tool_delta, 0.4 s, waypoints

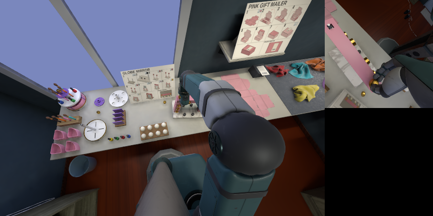R 124 630 346, -12 80 58, 16 60 -78, 14, tips 15 33 124, 23 61 125, 7 65 125. Base. Head 80 67. Camera 913, 0 92 39, 100 0 0

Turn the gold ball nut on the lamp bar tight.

R500499502500500500518t500488500i500511500m500507500 B500500500 E500500
